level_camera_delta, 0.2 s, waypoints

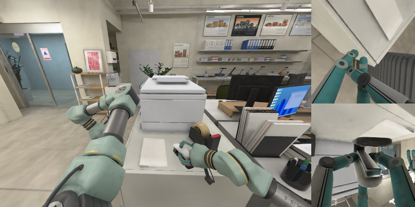R 132 401 384, -41 53 74, -88 -43 -19, 23, tips 0 -21 146, 17 8 145, -17 9 145. L -242 431 465, 61 79 1, 78 -61 -13, 26, tips 0 -34 130, 13 -13 155, -10 -5 154. Camera 512, 0 37 93, 100 0 0

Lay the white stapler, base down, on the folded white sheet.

R444501524501490500485t500513494i488493494m510490494 L500500500500500500501t500501500i500500500m494497501
